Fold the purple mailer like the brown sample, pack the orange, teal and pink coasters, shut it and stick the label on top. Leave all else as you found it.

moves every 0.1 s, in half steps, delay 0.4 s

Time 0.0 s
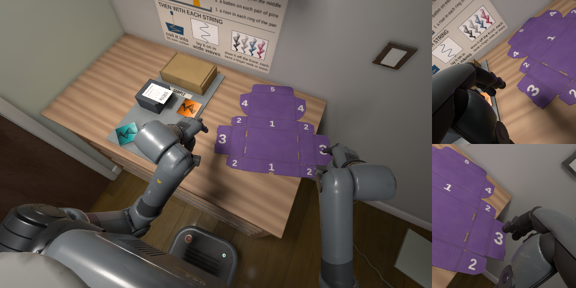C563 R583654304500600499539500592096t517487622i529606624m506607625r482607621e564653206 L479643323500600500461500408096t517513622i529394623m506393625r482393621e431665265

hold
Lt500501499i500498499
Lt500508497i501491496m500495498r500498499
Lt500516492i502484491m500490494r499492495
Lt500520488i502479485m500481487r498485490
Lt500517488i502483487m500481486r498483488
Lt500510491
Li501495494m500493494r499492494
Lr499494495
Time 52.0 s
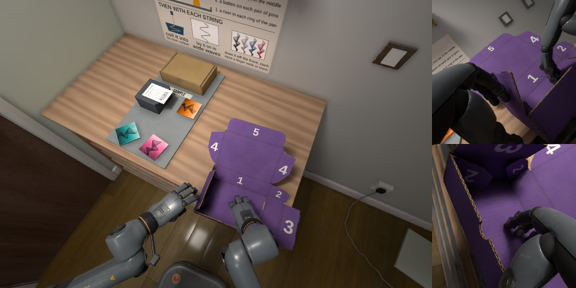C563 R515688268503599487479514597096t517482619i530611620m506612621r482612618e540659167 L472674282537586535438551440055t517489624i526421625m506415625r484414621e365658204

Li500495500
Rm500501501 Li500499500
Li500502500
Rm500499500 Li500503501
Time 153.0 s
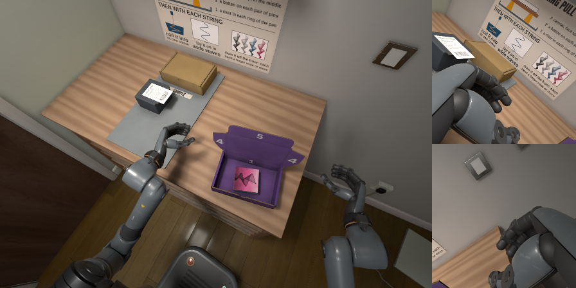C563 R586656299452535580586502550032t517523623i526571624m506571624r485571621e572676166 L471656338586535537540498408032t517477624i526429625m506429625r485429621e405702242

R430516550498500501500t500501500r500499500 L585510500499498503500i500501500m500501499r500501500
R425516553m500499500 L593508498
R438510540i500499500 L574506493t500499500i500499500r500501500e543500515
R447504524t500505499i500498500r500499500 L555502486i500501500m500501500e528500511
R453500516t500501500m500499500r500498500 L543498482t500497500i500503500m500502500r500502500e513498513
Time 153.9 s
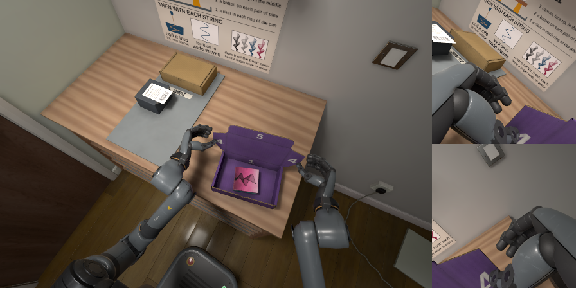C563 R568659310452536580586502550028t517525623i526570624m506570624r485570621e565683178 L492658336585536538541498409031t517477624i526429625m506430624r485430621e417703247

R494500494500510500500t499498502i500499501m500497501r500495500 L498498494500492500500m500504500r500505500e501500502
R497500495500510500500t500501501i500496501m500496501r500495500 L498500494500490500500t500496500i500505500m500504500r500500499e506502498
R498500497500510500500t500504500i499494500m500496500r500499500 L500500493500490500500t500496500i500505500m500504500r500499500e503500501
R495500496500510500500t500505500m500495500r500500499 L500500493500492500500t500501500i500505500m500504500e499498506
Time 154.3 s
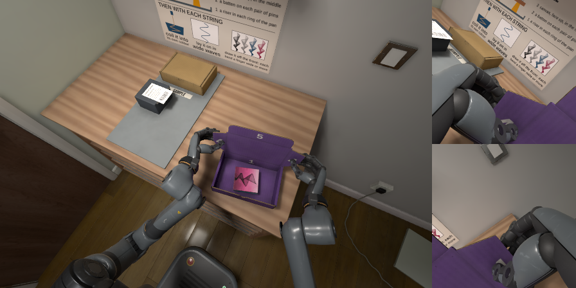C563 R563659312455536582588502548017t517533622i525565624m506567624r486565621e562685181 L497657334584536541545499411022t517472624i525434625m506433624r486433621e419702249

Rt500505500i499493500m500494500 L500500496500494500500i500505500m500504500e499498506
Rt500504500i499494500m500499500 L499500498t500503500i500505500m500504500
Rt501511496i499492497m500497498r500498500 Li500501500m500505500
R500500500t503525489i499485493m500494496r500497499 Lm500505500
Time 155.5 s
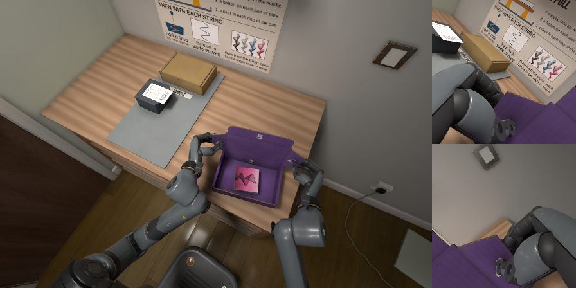C563 R562659311462536585592502540000t516541621i524554623m506559624r486562621e558688182 L497657333580536548552499415003t517466623i524448623m506445624r486435621e419702249

Lt504476490i499511495m500507496r500504499
Lt504473488i499513494m500508496
Lt505471486i499514493m500509496r500504499
Rt507529485r500496499 Li499514493
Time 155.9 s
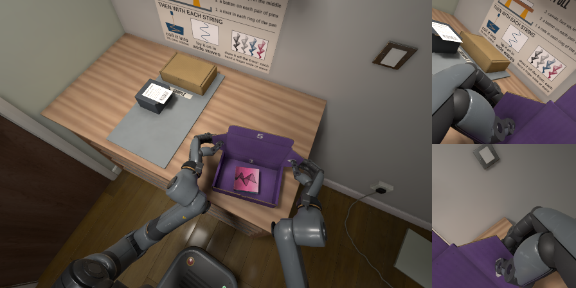C563 R562659311462536585592502540000t516540622i524554623m506558624r486561620e558688182 L497657333580536548552498415001t516465622i524449623m506445623r486437621e419702249

R499500498500506500500 L497500499500494500500t505469485i499517492m500511495r500504499
R492500495499518498500 L500500493500482500500e502494518
R486500490499532498500 L503500486499468503500e517492523
R483500487500538500500 L505500482499460503500e534492523
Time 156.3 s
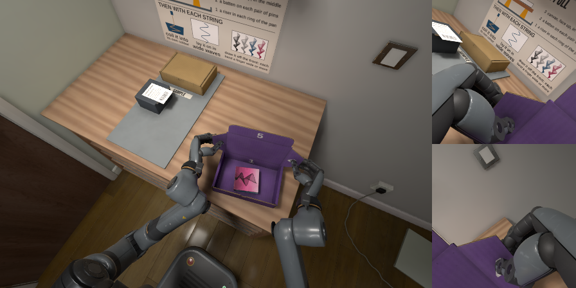C563 R562659311462536585592502540000t516540622i524554623m506558624r486561620e558688182 L497657332580536548552498414000t516464622i524450623m506446623r486439620e419702249

R481500489500538500500t507530485i499483492m500490495 L508500479501462502500e534488528
R479500490500532500500 L510498479500470500500e529488527
R477498491502522499500 L512498481500478500500e527490523
R475498494 L516498480e519494514
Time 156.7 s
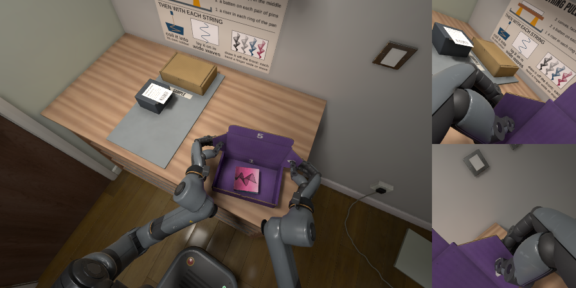C563 R561659309476537590597501525000t516541622i524554623m506558624r486561620e553691185 L497657331571537560565499424000t516463622i524450623m506446624r486440620e421701252

R475500497501498502500 L519498481500502500500
R474498500501492502500 L521498482500508500500
R473500503500488500500t504520491i499486494m500494498 L521500484500512500500t504481492i499514494m500507497r500501500
R475500502500486500500t501506498i500495498m500499500r500501500 L519500485500514500500t501494498i500505498m500502499r500499500
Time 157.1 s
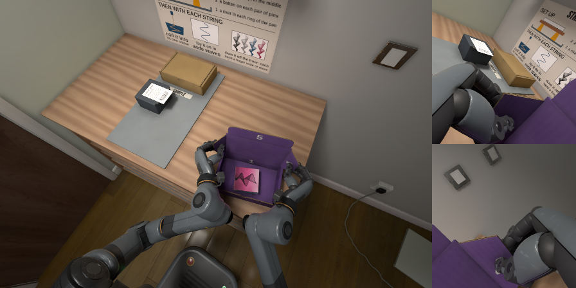C563 R558659307495537593600500505000t517542622i524554624m506558624r486560620e545694189 L498657328557536573579499439000t516462622i524449623m506446624r486441620e427699257

R474500500501486502500t499500500i500499500m500502501r500503501 L519500485500514500500t500501500i500501500m500499501
R476502499501486502500t499500499i500499499m500503500r500504501 L519502485499514498500t499501499i500500499m500498500r500497500
R477502501500484500500t499501499i500496499m500500499r500502500 L520502487497514499500t499500500i500503499m500499500r500499500
R478502502498484501500t499501499i500495498m500499499r500501500 L520502490498516501500t499500499i500504498r500499500
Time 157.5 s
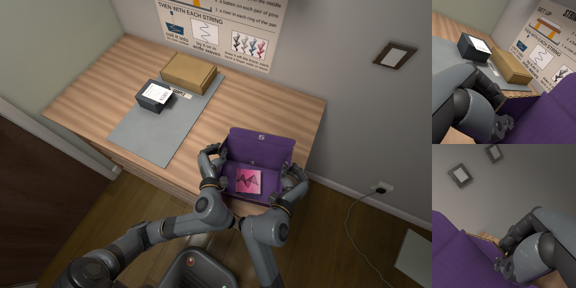C563 R554659306492537593600501509000t518541622i524556624m506555622r486557619e544695189 L501657325560536571576500436000t517461622i524447624m506447623r486443619e428699257

R476502503498484501500t499499499i500495498m500502499r500504500e513496491 L522502490500516500500t499503500i500503498m500498499r500496500
R475502506500484500500t499490500i500500498m500509500r499511501 L524504489500516500500t500510500i501492499m500491499r499489501
R480502506500482500500t499494500i499492497m500506501r499506501 L519504493500516500500t500506501i500500497m500496499r499494501
R507502500500484500500t500489501i500502498m500509501r499509501 L498502504500518500500t501510501i500497497m500490499r499491501
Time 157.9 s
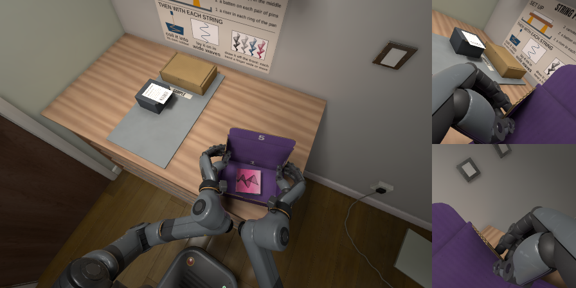C563 R550659306484536592599501516009t517537623i525564626m506560624r486560620e544695187 L504657322565537566571499430007t517465622i525440626m506442625r486441619e427699256

R532502494500484500500t500495501m500503501r500504500 L475502513498518501500t500504501i500500497e452502500
R540500491500482500500t500495500i501506499m500503500r500504500 L465502515498518501500i500498498m500495500e444500498
R540498489500482500500t500497500i501506500m500499500r500501500 L460500516500518500500i500498499m500499501r500499500e441500493
R537498488500480500500i500505500m500499500r500498500 L459498514499520498500i500499501m500501501r500502500e438498488
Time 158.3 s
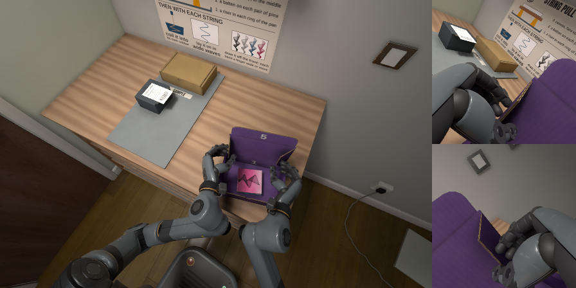C563 R547659306475536590596502526018t516530623i525564624m506567624r486568621e546695185 L506658320572536560564499424022t516472623i525432625m506435624r486433620e425700256

R537498488500478500500i500502501r500497500 L460498511499522498500i500500502e435494487
R536496486500476500500i500500501 L462498510500524500500e435490487
R534496486500478500500i500499501 L468500509500522500500e442490487
R521498492501486502500i500499501 L480498506e464494492
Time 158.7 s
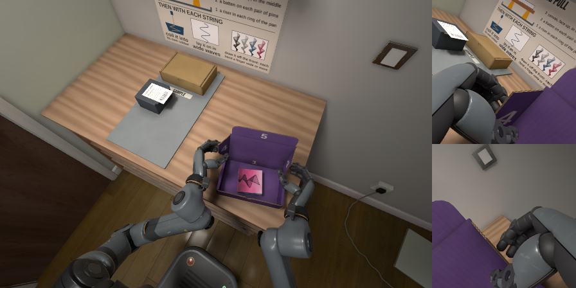C563 R555659304464536586592502538028t516525623i526569623m506570624r485572621e553692179 L499658323579537549553499415029t516476623i526430623m506430624r485428621e414700255

L492500503500504500500e487498499
L500500500
L500500500
hold
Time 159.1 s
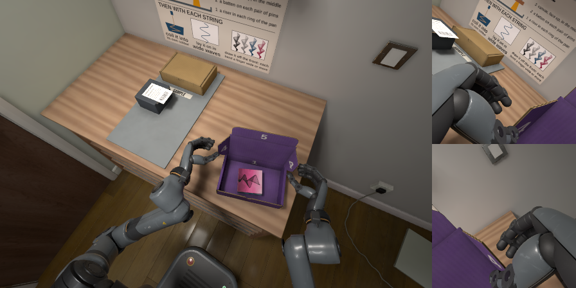C563 R562658301450536579585502553029t516524623i526570624m506569624r485569621e562686171 L492657325586536536539498408029t516476623i526430624m506431624r485430621e401698252

hold
hold
hold
R521500510499488498500 L492500521500510500500t500501500
R543500520499474498500t500499500i500501500m500501500r500501500 L487502544500520500500t500502500i500498500m500498500r500498500
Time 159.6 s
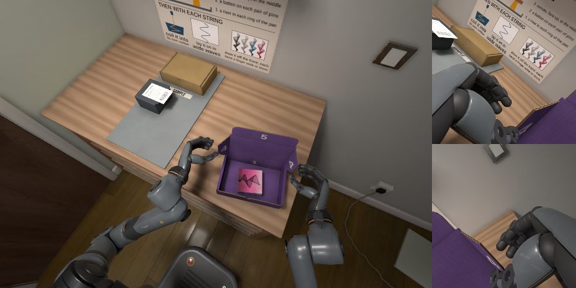C563 R562659301449536578584502554029t516524623i526570625m506569624r485569621e563685171 L492657325586536535538498408029t516476623i526431624m506431624r485430621e399698252

R555500527500470500500 L498502549500526500500
R552500529499470503500t500497500i500503500m500503500r500503500 L516502540499528498500t501503500i500497500m500497500r500497500
R531498537501468502500m500503500 L528500525499530498500t501503500i500497500m500497500r500497500e480472539
R506496543500466500500t500497500m500503500r500503500 L532500513500528500500e483472537
R486498537500468500500t500497500i500503500m500503500r500503500 L529500498500524500500t500503500i500497500m500497500r500497500e487478527
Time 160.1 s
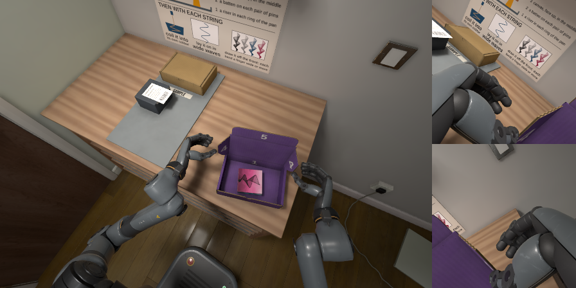C563 R565659303442536573579502561029t516524623i526570625m506569624r485569621e569680170 L490657329589536529531498405029t516476624i526430624m506430624r485430621e396696254

R475498523500468500500 L526500488499524498500
R467500512500470500500t501497500i500503500m500503500r500503500 L527500483501524497500t500503500i500498500m500497500r500498500
R467496507500470500500i500502500 L530498483502524499500t500504500
R467498507500470500500 L532500487500526500500i500499500m500499500
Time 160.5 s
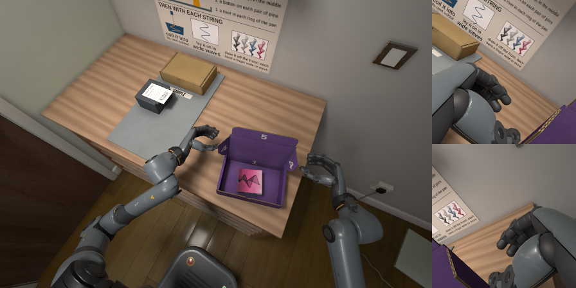C563 R571659310426535558562503578034t516521623i526572625m506572624r485572621e578666177 L496657334593536509511497401036t517480624i526427625m506427624r485426621e392690261

R466500510501470502500t501500500i500499500r500499500 L534500490500528500500t500501500i500501500m500502500r500502500
R464500514501470502500t501505500i500496500m500498500 L535502495500528500500t501496500i500502500m500501500
R465500515500472500500t501512499i499493499m500496500r501494500 L533502496500526500500t502488498i500506499m500503499r500505500
R469500515500474500500t501510499m500497499 L531502497499524498500t503477495i499512498m500506499
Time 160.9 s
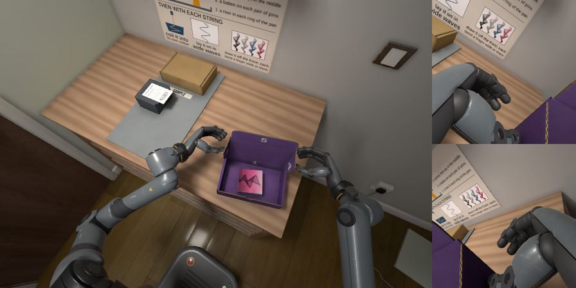C563 R565659313415535539543503590040t516519623i526575625m506575624r485576621e577664186 L501657331594535493493498400039t516480623i526424625m506424624r485424621e390686266

R476500515500478500500t501505500m500498500r501494500 L528500499499520498500t503475493i499514497m500507498r500504500
R481500512500484500500t501502500i500498500m500498500r500495500 L522500500500516500500t502488497i499507499m500504499
R487500509500488500500m500498500 L517500501500512500500t501494499i500506499m500504500r500505500
R492500503t500503500i500498500m500498500r500497500 L511500498500508500500i499507499m500503500r500505500
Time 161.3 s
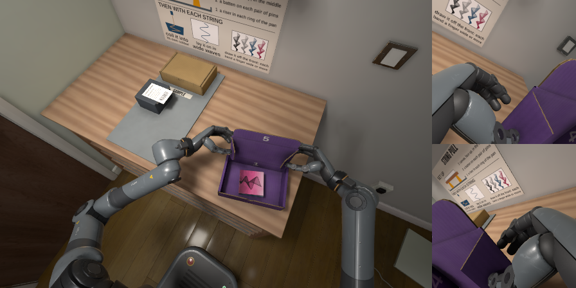C563 R557659315408534520522503598035t517522623i526572625m506574624r485574621e574663197 L508657329590535474473498404035t516478623i526426624m506425624r485426621e389680273

R496500500t500505499i500498500m500498500 L507500496t501494499i499508498m500504500r500505500
Rt501507499i500497500m500497500r500498500 L505500497t501491498i499509498m500504500r500504500
R497500499t501508498i500497499m500497499 L507500496t501489497i499509498m500504500
Rt501508498i500496499m500497499r500498500 Lt502488496i499510497m500504499r500503500
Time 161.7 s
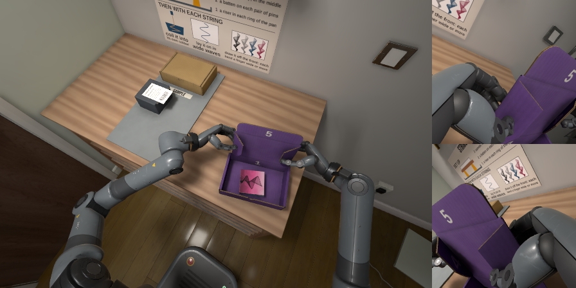C563 R553659317406534507508503600027t517526623i525568624m506571624r486567621e571660205 L513657329586534462461498408013t518462620i525434623m506431623r485431621e391675279

Rt501508498i500496499m500497499r500498500 Lt502487495i499511497m500504499r500503500
Rt501507499i500497500 Lt502486495i499512497m500505499
Rt501507499i500497500m500497500 Lt502486495i499512497r500502500
Rt501508498i500496499m500497500r500498500 Lt502485494i499512497m500505499r500502500
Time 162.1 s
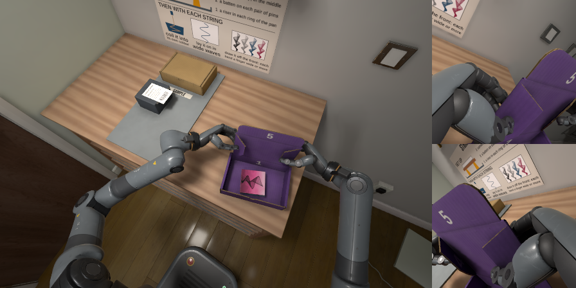C563 R552659317406534506508503600020t517530622i525565624m506568624r486565621e571660205 L514657328586534461459498409009t517461621i525436623m506436623r486436621e391675279

Rt501509497i500495499m500496500r500497500 Lt502484493i499513496m500505499r500503500
Rt501510497i500495499m500496500 Lt502483492i499513495m500505498
Rt501511497i500494499r500498500 Lt502482492i499514495m500506498r500503500
Rt501512496i499493498m500497499r500498500 Lt503480491i499515495m500506498r500504498
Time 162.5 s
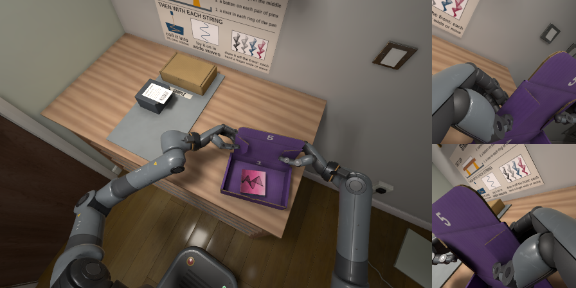C563 R552659317406534506508503600012t518535622i525561623m506565623r486563621e571660205 L514657328586534461459498409002t517458620i525440623m506439623r486439621e391675279

Rt501514495i499492497m500497499r500498500 Lt503479490i499515494r500505498
Rt502515495i499490497m500497499r500497500 Lt503477489i499516494m500507498
Rt502516494m500497499 L501502497t504476488i499517493r500503499
Rt502517493i499489496m500497499 Lt504475487i499518493m500508497
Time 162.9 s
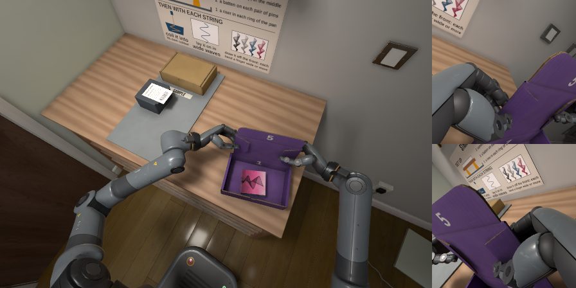C563 R552659317406534507508503600007t517537622i525560624m506561623r486560621e571660204 L514657328586534461460498409000t517457621i525441623m506441623r486442621e391675279

Rt503519493i499488496m500496499r500497499 Lt504474486i498519492
Rt503520492
Rt503521492i499487496m500496499r500497499
Rt503523491i499486495m500495499
Rt503523490r500497499
Rt504525489i499485494m500495498
Rt503519492i499489496m500496498 Lt503479490i499514494m500507497
R504500500499500498500t501507498i500496499m500499499r500499500 L497500499499498503500t501493497i500505498m500502499r500501500
R508498497500502496500t500499500i500501500m500501500r500501500 L493498500502496506500t500501500i500499500m500499500r500499500
R511496495498506494500t500499500i500501500m500501500r500502500 L488498500502496506500t500501500i500499500m500499500r500499500
R513494494498506494500t500501500i500499500m500499500r500500499 L485496502502496506500
R511494495500504496500t500500499i500500499m500501500r500501500 L485494502503496505500t500499499m500500499r500499500
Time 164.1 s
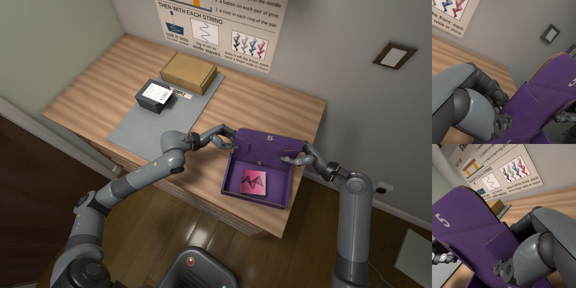C563 R552659317406534507508503600005t517537622i525559624m506559624r487557621e571660204 L514657328586533461460498409000t517457621i525442624m506441623r486442621e391675279

R511496495500506496500t500499500i500502500m500502500r500502500 L486494504502494503500t500500499i500498499m500498499r500497500
R517496494500508496500t500491500i501509500m500510500r499510500 L483496504500492504500t500511500i501491500m500491500r499490500
R523496492500512496500t500494500i501505500m500504500r500505500e515494476 L479496504503488505500t501509501i501494500m500494500r500496500
R537492491500520493500t500489500i501508500m500507500r499509500 L465490508504480507500t500514502i501491501m500492501r499492500
